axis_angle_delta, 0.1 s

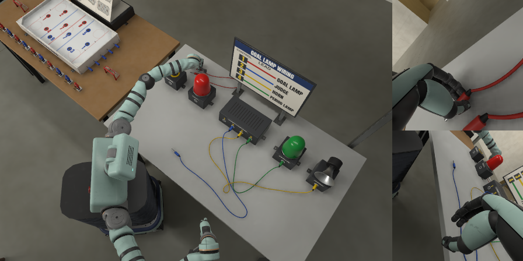R 519 -298 142, 4 1 -100, 0 100 1, 28, tips 13 19 104, 18 60 105, 4 60 106. L 597 682 13, -5 -3 -100, -42 -90 5, 9, tips 13 -29 104, 18 -51 105, 3 -50 105. Base. Camera 503 -423 1526, 2 41 -91, 99 -10 -3

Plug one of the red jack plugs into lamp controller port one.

right position: 0.0 0.0 0.0; rotation: -1.00 0.03 -0.06 0.1; gripper: 2.8; thumb: 0.0 0.0 0.0; index: 0.0 -0.1 0.0; middle: 0.0 0.0 0.0
left position: 0.0 -0.1 0.5; rotation: -0.65 0.72 -0.23 0.4; gripper: 0.0; thumb: 0.1 -1.1 -0.4; index: 0.0 0.8 -0.3; middle: 0.1 0.5 -0.2
base: 0.0 0.0 0.0
